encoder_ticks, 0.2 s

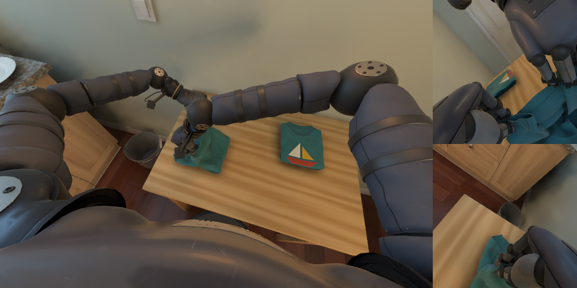R joints 88 -3 -107 99 74 -52 28, 347 161 917, -4 -23 -97, 16 96 -24, 0, tips 12 42 125, 22 51 126, 1 52 126, -13 47 122, -28 49 109. L joints 66 51 -86 85 138 -58 -89, 492 149 917, -5 -36 -93, 11 92 -37, 0, tips 17 -40 125, 22 -54 127, 5 -49 126, -12 -47 122, -27 -49 110. Torso joints 737. Camera 115 15 1431, 48 11 -87, 22 -98 0
3053,2017,826,3177,2892,1456,2365,0,12,42,125,22,51,126,1,52,126,-13,47,122,-28,49,109,2796,2632,1075,3018,3619,1389,1033,0,17,-40,125,22,-54,127,5,-49,126,-12,-47,122,-27,-49,110,737

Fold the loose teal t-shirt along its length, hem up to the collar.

3026,1999,841,3144,2892,1436,2339,0,21,85,99,18,25,113,5,39,119,-13,47,121,-28,49,109,2780,2631,1085,2988,3637,1360,993,0,21,-81,100,18,-25,113,5,-35,118,-12,-47,122,-27,-49,110,737
